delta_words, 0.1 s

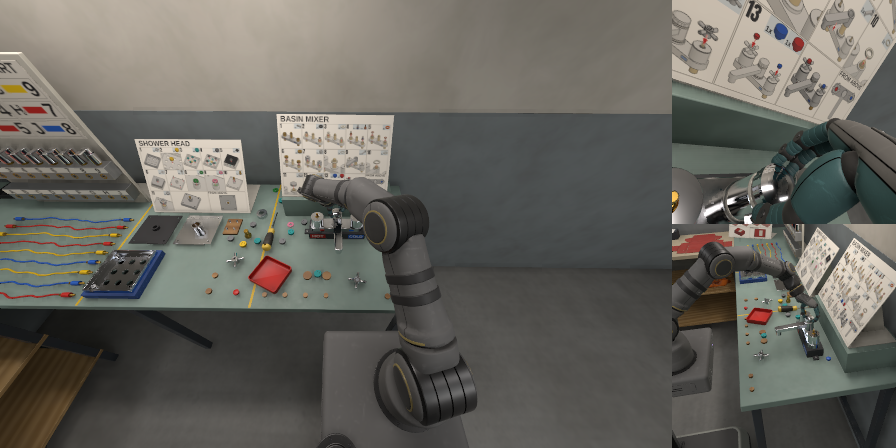R 3 605 566, 0 100 0, 70 0 72, 36, tips 13 15 104, 20 63 106, 4 63 105. Base. Head 0 50. Camera 1527, 0 77 64, 100 0 0

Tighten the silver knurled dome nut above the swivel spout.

R near 2 ccw 35 open 8t500497500i500505500m501505500 B500500500
